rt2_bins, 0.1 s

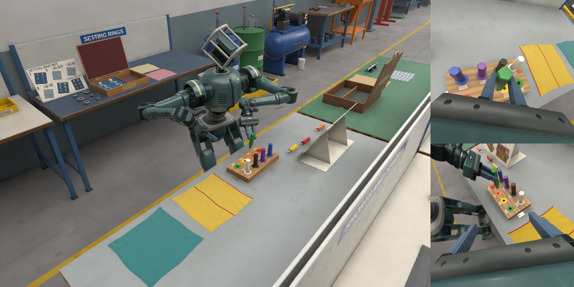R 393 -321 1099, 11 70 -71, 98 -17 -2, 110. L 423 -63 996, 69 -27 -67, -27 -96 11, 27. Base. Camera 1521 -1003 1889, -71 45 -54, 55 84 -3

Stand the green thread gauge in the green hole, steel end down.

0 128 128 128 128 128 128 0 131 111 125 132 124 123 254 128 128 128
